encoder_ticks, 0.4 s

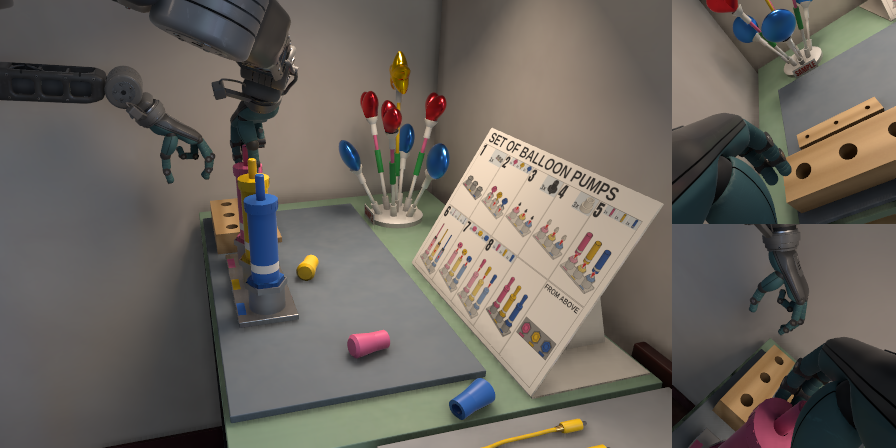R joints 66 15 -99 88 86 -41 -32, 402 119 973, 0 1 -100, -15 99 1, 49, tips 15 14 125, 24 79 126, 6 77 126, -10 42 56. L joints -43 15 12 125 11 -48 13, 297 353 895, -1 0 -100, -98 -18 1, 61, tips 15 -9 125, 23 -84 126, 6 -85 126, -10 -40 66. Torso joints 532. Base. Camera 280 -913 1285, 25 89 -38, 96 -27 -1
2799,2224,925,3049,3024,1580,1686,49,15,14,125,24,79,126,6,77,126,-10,42,56,1554,2215,2180,3476,2175,1506,2197,61,15,-9,125,23,-84,126,6,-85,126,-10,-40,66,532,0,0,2048

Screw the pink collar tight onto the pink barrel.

2777,2096,992,2821,3247,1279,1101,59,15,10,125,24,85,126,6,84,126,-10,40,63,1553,2216,2181,3476,2175,1506,2197,61,15,-8,125,23,-85,126,6,-84,126,-10,-40,66,532,0,0,2048
